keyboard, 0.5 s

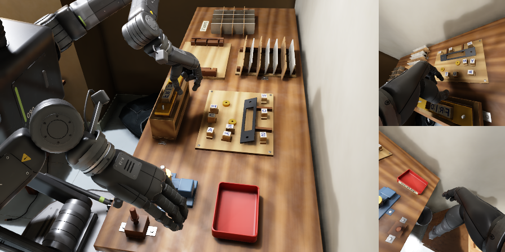R -100 488 347, 0 100 0, 98 0 -19, 96, tips 15 -12 123, 21 106 124, 4 106 125, -13 107 122, -28 104 102. L -38 545 788, -1 100 0, -93 0 -36, 16, tips 15 -25 124, 15 -69 125, 7 -44 73, -10 -40 66, -22 -39 59. Base. Camera 1480, -4 66 75, 100 6 0

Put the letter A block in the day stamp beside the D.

R> a1 s1 L> d50 f35 s54 q35
